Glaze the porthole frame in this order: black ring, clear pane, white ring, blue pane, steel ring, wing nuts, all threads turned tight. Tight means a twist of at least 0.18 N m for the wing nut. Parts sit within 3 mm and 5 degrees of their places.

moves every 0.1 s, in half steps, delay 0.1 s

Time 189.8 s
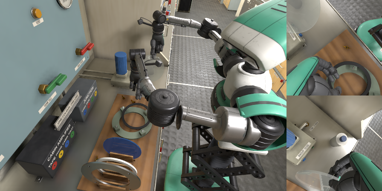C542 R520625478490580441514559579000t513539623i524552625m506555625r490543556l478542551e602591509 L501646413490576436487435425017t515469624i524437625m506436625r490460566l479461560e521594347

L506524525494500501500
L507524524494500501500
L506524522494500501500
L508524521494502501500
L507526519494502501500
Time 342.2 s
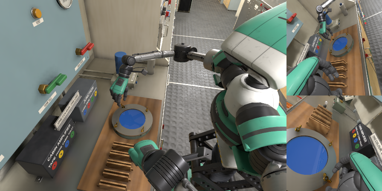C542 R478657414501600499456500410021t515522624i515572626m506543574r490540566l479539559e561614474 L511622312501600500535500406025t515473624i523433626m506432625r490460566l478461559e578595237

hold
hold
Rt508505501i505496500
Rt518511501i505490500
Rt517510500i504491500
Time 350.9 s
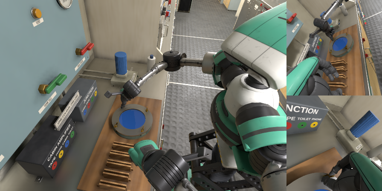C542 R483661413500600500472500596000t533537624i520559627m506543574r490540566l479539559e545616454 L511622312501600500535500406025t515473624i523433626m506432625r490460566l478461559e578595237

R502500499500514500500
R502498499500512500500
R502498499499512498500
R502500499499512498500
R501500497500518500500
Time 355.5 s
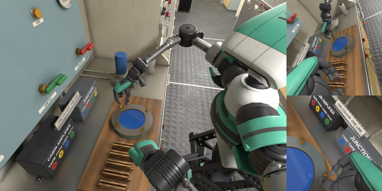C542 R479657415501600500407501464005t539532623i520561626m506543574r490540566l479539559e565590478 L511622312501600500535500406025t515473624i523433626m506432625r490460566l478461559e578595237

R490500495497418502500e487534494
R491500494498416501500e475558485
R495502491500414500500e466570474
R495500491500404500500
R497502488498392501500
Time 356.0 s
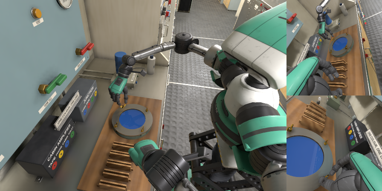C542 R477656414501600500447500415005t539532623i520561626m506543574r490540566l479539559e561600476 L511622312501600500535500406025t515473624i523433626m506432625r490460566l478461559e578595237

R498500485498386501500
R501500486498394501500
R501498490500434500500
R502500496501474502500
R502498503503496501500
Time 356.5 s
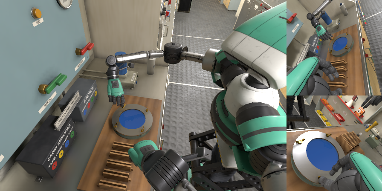C542 R477656410501600498528498404005t539532623i520561626m506543574r490540566l479539559e545606458 L510622312501600500535500406025t515473624i523433626m506432625r490460566l478461559e578595237

hold
hold
hold
R499500498
hold
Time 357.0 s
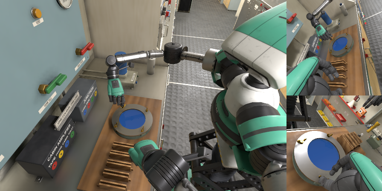C542 R477656411501600499530499405005t539532623i520561626m506543574r490540566l479539559e545606457 L511622312501600500535500406025t515473624i523433626m506432625r490460566l478461559e578595237

R499500498
hold
hold
R500502500
R501512502501498502500
R502522503
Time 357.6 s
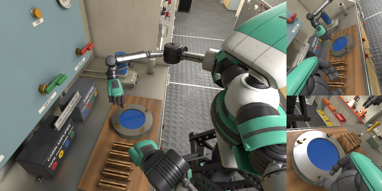C542 R477657411501600499530499405005t539532623i520561626m506543574r490540566l479539559e545606457 L511622312501600500535500406025t515473624i523433626m506432625r490460566l478461559e578595237

R502526503e501504502
R499522503
hold
R502504499
hold
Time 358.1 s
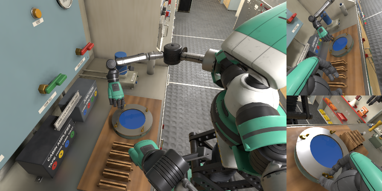C542 R477662411500600500531500405005t539532623i520561626m506543574r490540566l479539559e545607457 L511622312501600500535500406025t515473624i523433626m506432625r490460566l478461559e578595237

hold
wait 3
R501498502
hold
hold
hold
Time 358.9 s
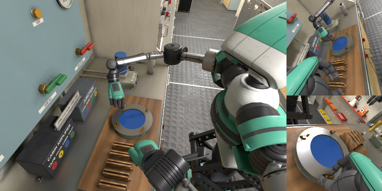C542 R477662411500600500531500405005t539532623i520561626m506543574r490540566l479539559e545607457 L511622312501600500535500406025t515473624i523433626m506432625r490460566l478461559e578595237

Rt499507500i500494500
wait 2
Ri501497499
Rt500503499i501496498
Rt499505498i501497498
Rt500506498i500496498
Rt501506498i500495498
Rt500507498i499493498
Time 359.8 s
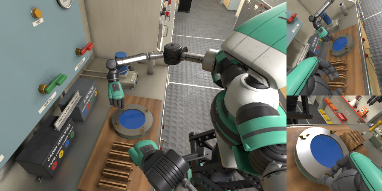C542 R477662411500600500531500405000t539539623i522556625m506543574r490540566l479539559e545607457 L511622312501600500535500406025t515473624i523433626m506432625r490460566l478461559e578595237

Rt500507498
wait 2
R500498500500502500500
R501498502500514500500
R500498504500528500500
R500498504500536500500
R500498504500536500500t500501500i499498500
R500500504500536500500t501503499i499497499
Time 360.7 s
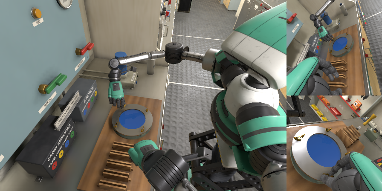C542 R477662412500600500516500401000t538538623i521557626m506543574r490540566l479539559e548608461 L511622312501600500534500406025t515473624i523433626m506432625r490460566l478461559e578595237

R500500504501536502500t501505498i499494498
R500500504500536500500t500509497i499491497
R499500505500536500500t500512496
R499500505500538500500t500516495
R499500505501536502500
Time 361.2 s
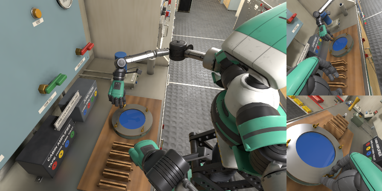C542 R477661413501600500485500401002t534535624i521560627m506543574r490540566l479539559e554607469 L511622312501600500535500406025t515473624i523433626m506432625r490460566l478461559e578595237

R500500504501528502500
R499500503500520500500
R497500502500514500500
R497500499500496500500
hold
